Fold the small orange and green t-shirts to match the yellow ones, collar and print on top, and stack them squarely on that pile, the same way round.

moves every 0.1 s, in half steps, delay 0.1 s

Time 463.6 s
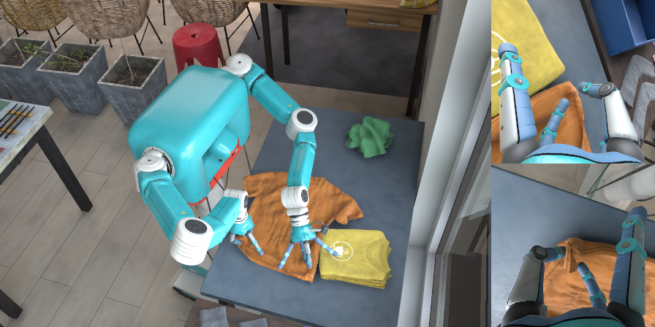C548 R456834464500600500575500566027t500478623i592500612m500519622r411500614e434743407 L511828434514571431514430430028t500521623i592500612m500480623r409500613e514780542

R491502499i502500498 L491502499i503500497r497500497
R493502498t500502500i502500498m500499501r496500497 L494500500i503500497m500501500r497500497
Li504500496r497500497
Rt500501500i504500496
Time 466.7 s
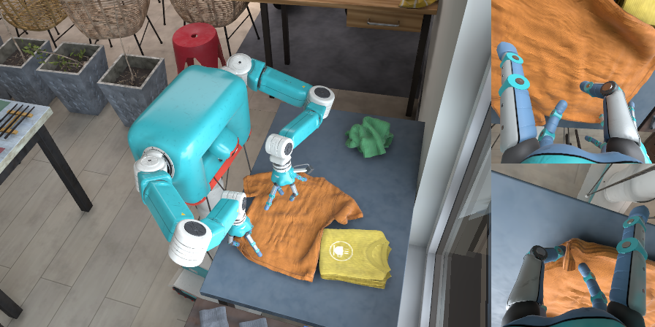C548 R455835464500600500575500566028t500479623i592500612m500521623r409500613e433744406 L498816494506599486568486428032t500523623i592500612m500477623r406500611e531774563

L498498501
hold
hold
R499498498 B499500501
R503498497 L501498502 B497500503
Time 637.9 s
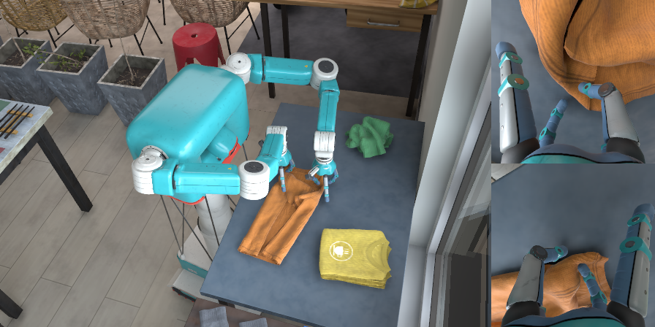C548 R494838539503600508600497502026t500480623i595500610m500520623r407500611e473762469 L533838524500600500400500498026t500520623i593500612m500480623r405500610e539768594

R499502503
R499502503 L500504500
R498502501m500501501 Lt500502501
R498502501
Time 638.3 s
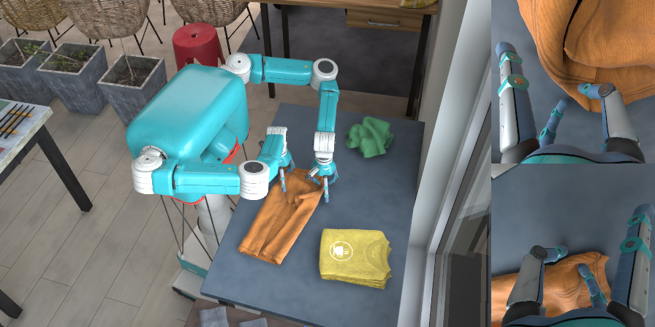C548 R494838539503600508600497502026t500480623i595500610m500519622r407500611e473763469 L533838524500600500400500498025t500519623i593500612m500480623r405500610e539768594

Rm500502501
Lt500503501
R498502501
Rm500503502
hold
Rt500504500m500499501 Lt500499501m500504500
R500502500m500497501 L496504501t500497501m500505500
R503502501t500505500m500497501 Lt500497501m500505500
R503502501t500505500m500496500 L496504501t500496501m500505500
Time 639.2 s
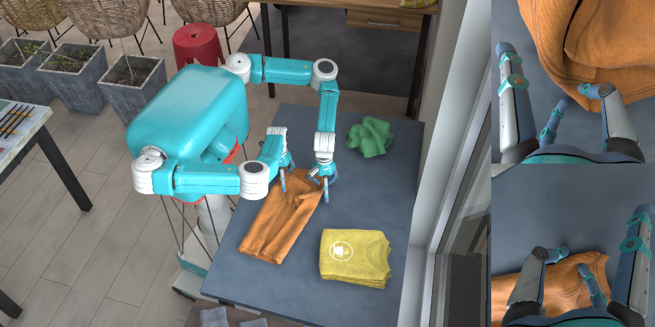C548 R494838539503600508600496502022t500483623i595500610m500518623r407500611e473763469 L533838524500600500400500498022t500518623i593500612m500482623r405500610e539769594

R502502499t500504500m500496500 L496504501t500496501m500505500
R502502499t500505500m500496501 L496504501t500496501m500505500
R503502501t500505500 L497504503t500496501m500505500
R503502501t500505500m500497501 L497504503t500496500m500506500
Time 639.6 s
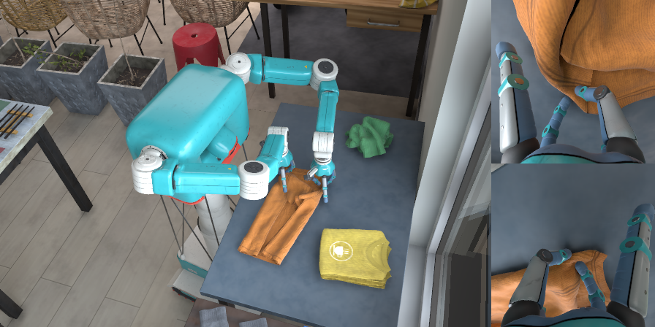C548 R495838539503600508600497502012t500488623i595500610m500513622r407500611e473763469 L532838524500600500400500498011t500512623i593500612m500488623r405500610e539769593

R502504499t500505500m500496501 L497504503t500495500m500506500
R502504499t500505500m500496501 L497504503t500501500m500506499
R502502499t500505500m500498501 L497504503m500508501
R500504500t500506500m500502501 L497504503m500509501
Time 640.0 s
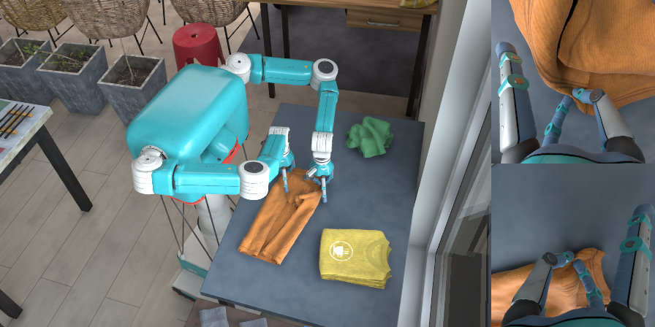C548 R496838539503600508600496502002t500493624i595500610m500509623r407500611e473763469 L531838524500600499400500498003t500508623i593500612m500492625r405500610e539769593

R498504501t500507499m500503500 L497504503m500509499
Rt500509495i501500499m500491495r498500498 Lt500488493i502500498m500520484r501500500
Rt500519485i499500501m500473482r500500499 Lt500476484i499500500m500533467r502500502
Rt500528474i496500503m500461465r502500502 Lt500469475i497500502m500540450r505500504
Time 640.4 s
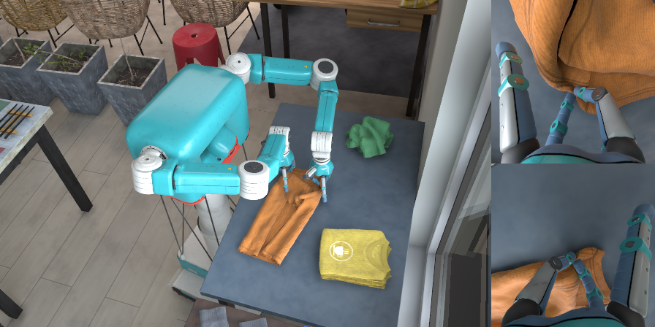C548 R496838539503600508600497502000t500496625i595500610m500510623r407500611e473763469 L531838524501600500400501498000t500510623i593500612m500497626r405500610e539769594

R498502501t500531471i494500505m500460460r504500503 Li496500503m500541451r505500504
Ri494500505m500461461r505500503 Li497500502m500542452r505500504
Ri495500504r505500504 Lt500473477r505500504
Ri495500503r506500504 Li499500500
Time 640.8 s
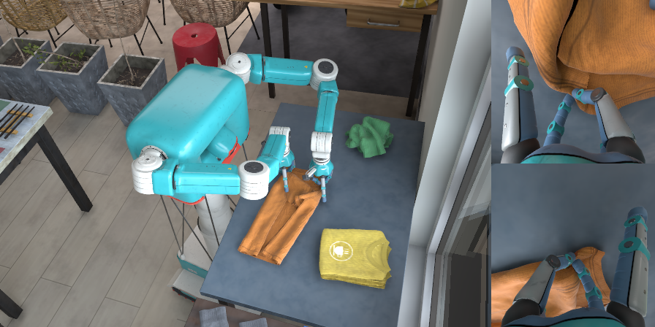C548 R497839539503600508600497502000t500496624i590500614m500507622r410500614e473763470 L531838524501600500400501498000t500507621i586500617m500495625r411500615e539769593

R498502501500500500500
Ri498500501m500462462
Ri495500503r506500504
R499498503i494500503 L499500503
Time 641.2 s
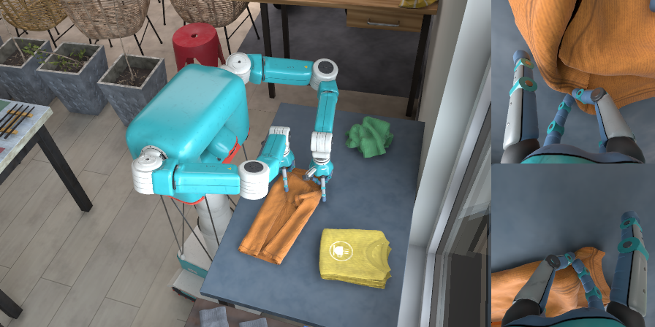C548 R497838539503600508600497502000t500496624i585500617m500507622r412500616e473763470 L531838524501600500400501498000t500507621i581500620m500495625r414500617e539769593

R499494503 L499496503
R499488503i496500502 L499490503
R499484503i496500502 L499482503
R499480503 L499478503
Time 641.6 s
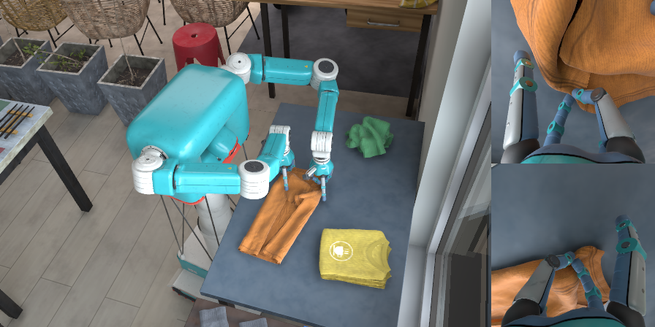C548 R497837539503600508600497502000t500495624i579500620m500506621r416500618e473762470 L531837524500600500400500498000t500507621i581500620m500495625r414500617e539768594

R499478504 L499478504
R499480504 L501482504
R501484502 L501484502
R500488500 L498488501
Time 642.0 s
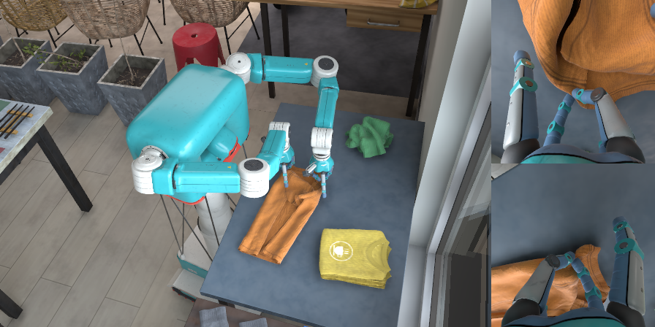C548 R497833539503600508600497502000t500495624i576500622m500506621r418500619e473760470 L531834525500600500400500498000t500507621i581500620m500495625r414500617e539766595

L498492501
hold
hold
hold
R497504499 L498504501500498500500
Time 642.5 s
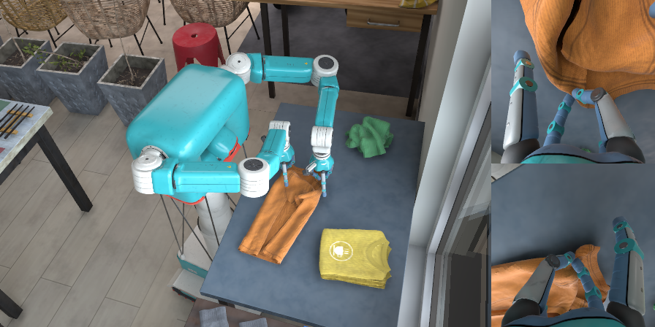C548 R497832539503600508600497502000t500495624i576500622m500506621r418500619e473760469 L531832525500600500400500498000t500507621i581500620m500495625r414500617e539765595

R496510499500498500500 L499510498
R496514499500496500500 L499514498501496502500
R497514499500496500500 L499514498
L498508501500498500500
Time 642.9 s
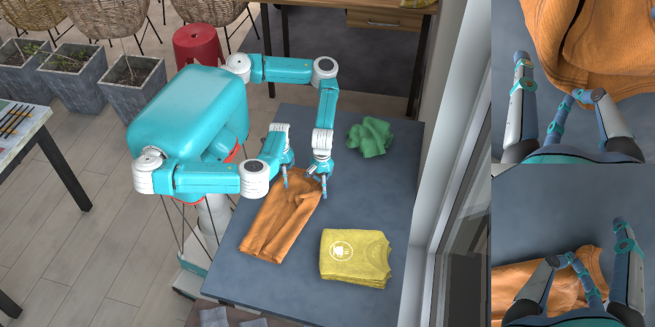C548 R496835539503600508600497504000t500495624i576500622m500506621r418500619e473761469 L531835524499600500400499496000t500507621i581500620m500495625r414500617e539767594

R498500501 L498500501
hold
R498498501
Rt500531472m500464463 Lt500473478m500541453
Rt500522481i505500497m500473476r497500498 Lt500482485m500532468r498500498
Rt500501494i512500493m500496494r490500493 Lt500500497i508500494m500506490r493500494
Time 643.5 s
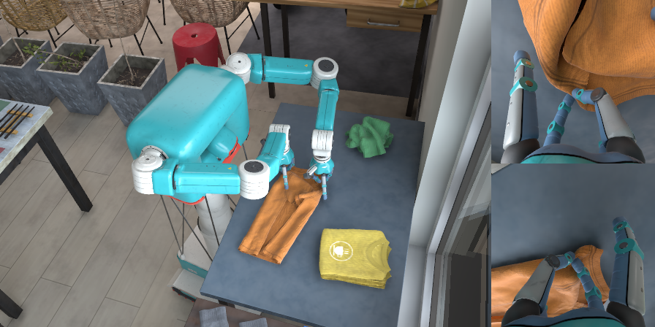C548 R496836539503600508600497504000t500495624i576500622m500505621r418500619e473762469 L531836524500600500400500496000t500507621i581500620m500495625r415500617e539767594

Rt500485499i515500491m500515502r490500493 Lt500514502i513500491m500485498r493500495
Rt500483500i514500490m500519503r492500494 Lt500517503i513500491m500482499r491500493
Rt500483501i511500492m500521505r495500496 Lt500517503m500480501r494500495
Rt500493501m500510502r496500497 Lt500506501i504500497m500490501
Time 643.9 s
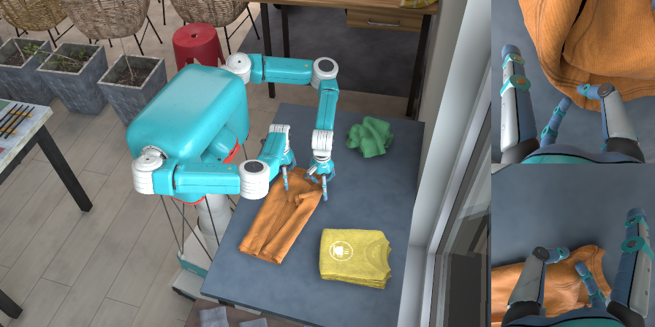C548 R496836539503600508600497504023t500480623i591500613m500517622r408500612e473762469 L531836524500600500400500496024t500520623i591500613m500483622r406500611e539767594

Rt500499500m500503500 Li504500496r498500498
Rr497500497 Lm500500501r497500497
Rm500499500r497500497 Lt500499500
R498496501499498498500r497500497 L498496501500498500500i503500497
R498488501499496498500r498500498 L500488500500496500500r498500498
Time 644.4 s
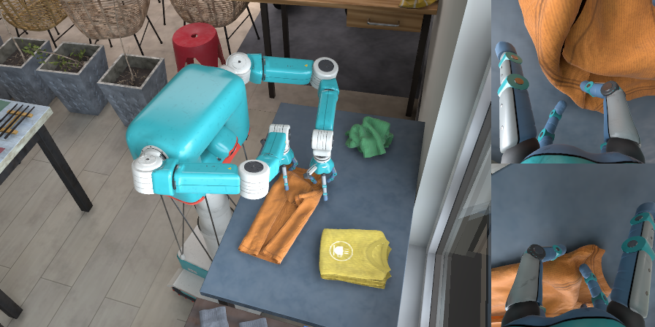C548 R496836539503600508600497504033t500477623i597500608m500523623r406500611e473762469 L531836524500600500400500496033t500523623i593500612m500477623r406500611e539767594

R498480501500494500500 L500480500500492500500i503500497
R497476499500494500500 L500474500500490500500
R497474497499492498500 L498472501500488500500
R497472497499488498500r498500498 L497474499499484498500r498500498
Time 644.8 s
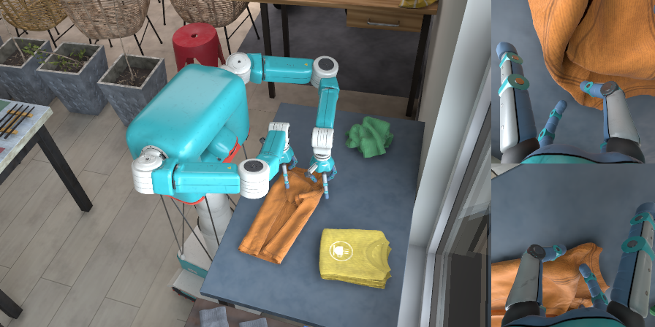C548 R496833539503600508600496508032t500477623i596500608m500523623r407500611e473760468 L532833524500600500400500490033t500523623i592500612m500477623r407500611e539766594

R496476495499488498500 L497478497499482498500
R497482491500488500500 L496482495500482500500
R497486486500490500500r498500498 L494488496500484500500r498500498
R499490490500494500500r496500496 L495494498500490500500
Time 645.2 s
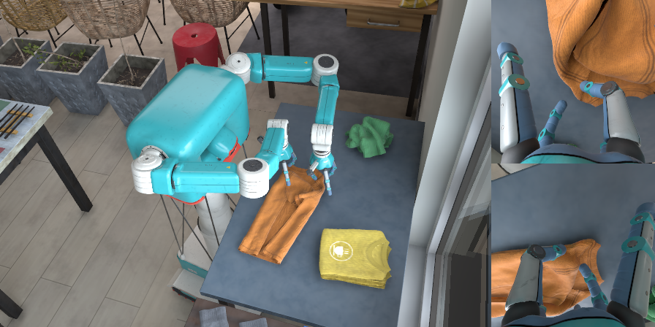C548 R496828537503600508599495516032t500477623i596500608m500523623r408500612e473757466 L531828523500600500402500478033t500523623i592500612m500477623r407500612e540764594

Lr498500498
Lr496500496
hold
R498500501
R500510500497498499500 L496508501500496500500
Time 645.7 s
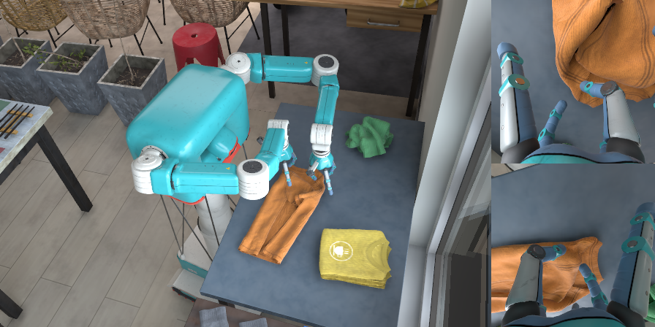C548 R496827536503600509598496519032t500477623i596500608m500523623r408500612e473757465 L531828523500600500404500474033t500523623i592500612m500477623r408500612e540764593

R499522498497496499500 L494520502500492500500
R499528496498496501500 L495526504501488502500
R501530496498496501500e500512506 L497528503500486500500
R501530497498496501500 L494526502500488500500
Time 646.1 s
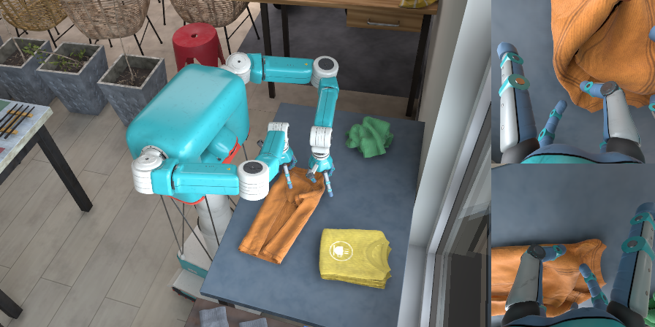C548 R496832535503600507598496521032t500477623i596500608m500523623r408500612e473759466 L530832523500600500405500469033t500523623i592500612m500477623r408500612e539766593

R499526498498496501500 L494524502500490500500
R497514499 L496512501500494500500
hold
hold
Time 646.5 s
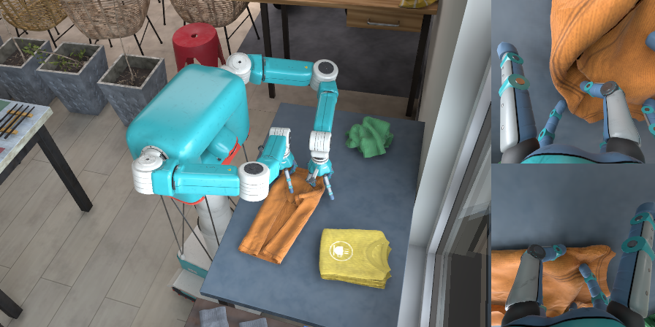C548 R496837535502600506597497524032t500477623i596500608m500523623r408500612e473761467 L530837523500600500408500462033t500523623i592500612m500477623r408500612e539769593

hold
R500498500 L501500502
R500500500 L501502502
R498502501 L498504501
R499502503 L498504501
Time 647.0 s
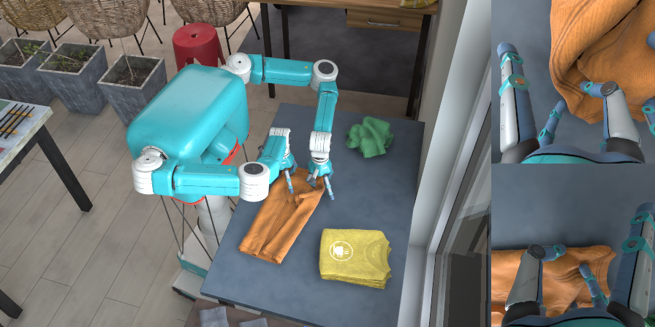C548 R496837535502600506597496524032t500477623i596500608m500523623r408500612e473762467 L530837524500600500408500462033t500523623i592500612m500477623r408500612e539770593

R499502503 L498504501
R498504501 L498504501
L498504501
R498502501 L501504502
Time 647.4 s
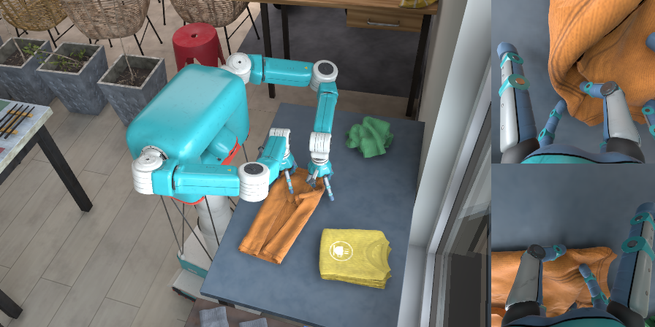C548 R496838535502600506597496524032t500477623i596500608m500522623r408500612e473762467 L529838523500600500408500462032t500522623i592500612m500477623r408500612e539770593

L501504502t500501501
Rm500501501
R498502501
hold
Lt500502502
Rm500502501
R498502501 Lt500503502
Rt500504500m500496501 Lt500496501i504500496m500505500
L501504502t500495500
Rt500505500 Lt500495500m500506500
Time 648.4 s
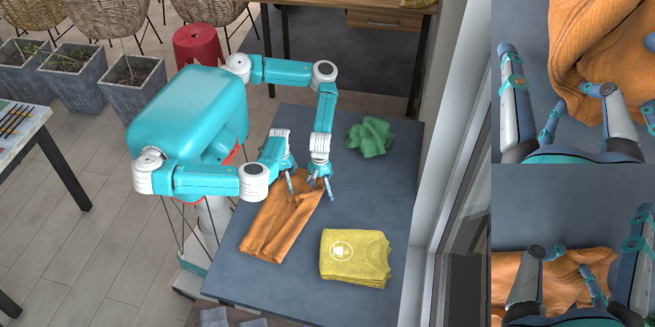C548 R496838535503600506597496524030t500478623i596500608m500522623r408500612e473762467 L529838523499600500408499462030t500521623i592500612m500478623r408500612e539770593

R498504501t500505500m500495500 Lt500501500m500506500
Rt500505500m500495500 L501502504m500506500
Rt500505500m500497500 Lm500506500
Rt500505500m500501500 L501504502m500506499
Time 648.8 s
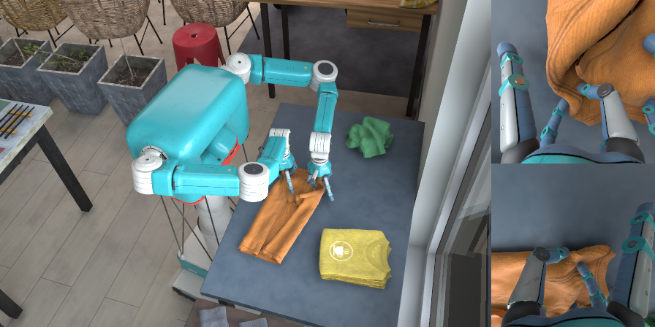C548 R497838535503600506597495524020t500484623i596500608m500517623r408500612e473762467 L529838523499600500408499462021t500518623i592500612m500484624r408500612e539770593

R496502499t500505500 Lm500506499
Rt500505500 Lm500506499
Rt500505500 Lm500505500
R498504501t500506500m500501501 Lm500505500
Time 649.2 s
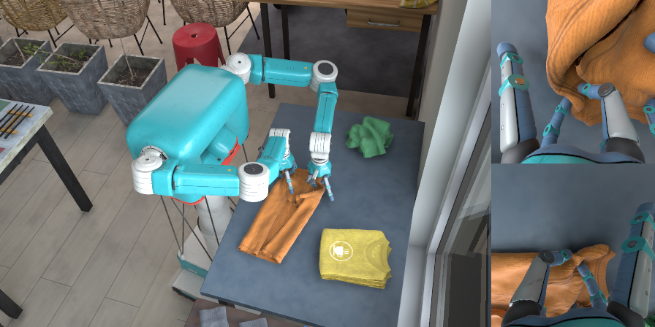C548 R496838535503600506597496524015t500489623i596500608m500518622r408500612e473762467 L529838523499600500408499462015t500519623i592500612m500490623r408500612e539770593

Rt500506500 Lm500505500
Rt500506500 Lm500507502
Rt500507499 Lm500507501
Lt500499500m500507499
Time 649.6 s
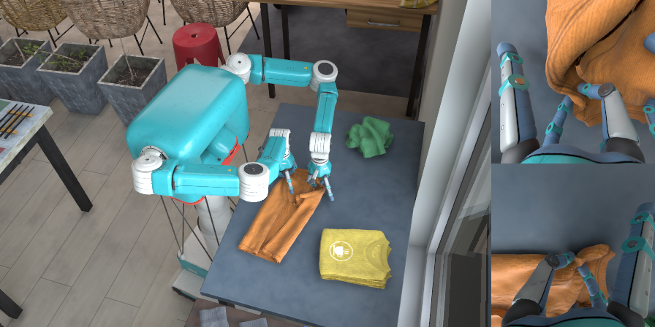C548 R496838535503600506597496524010t500495624i596500608m500518622r408500612e473762467 L529838523499600500408499462010t500519623i592500612m500495625r408500612e539770593

Rt500514491i498500501m500483492r497500498 Lt500486494i503500498m500521485r497500498
Rt500523480i496500503m500468478r499500500 Lt500475485i501500500m500533467r499500500
R496502501t500528472i495500504m500460466r503500502 Lt500470478i497500502m500538454r503500502
Ri495500504m500462468r506500505 Lt500472479i494500505m500538455r506500505
